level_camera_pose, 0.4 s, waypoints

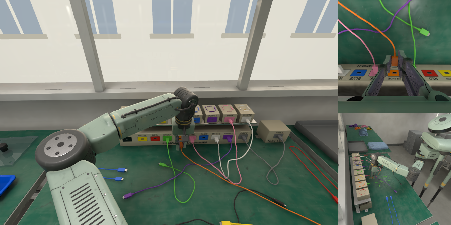R 53 493 510, -1 99 15, -100 0 -3, 16. Base. Camera 568, 0 54 84, 100 0 0
R513623378499599515400500497016 B500500500

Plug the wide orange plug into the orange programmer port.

R513626383499599516400499497000
